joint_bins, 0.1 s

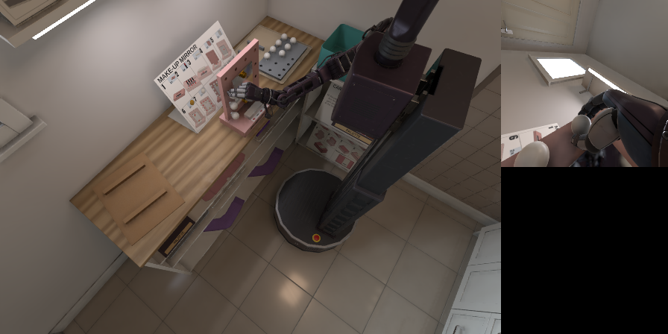R joints 24 28 -65 93 -110 -39 111, 514 25 1010, 95 27 -18, 2 51 86, 26, tips 12 19 104, 20 58 105, 5 58 105, -8 36 47, -18 35 43. Torso joints 779. Base. Camera 74 592 1817, 24 -36 -90, -87 -50 -4

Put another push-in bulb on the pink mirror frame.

128 128 128 128 128 128 128 37 128 128 128 128 128 128 128 128 128 128 128 128 128 128 128 128 128 128 128
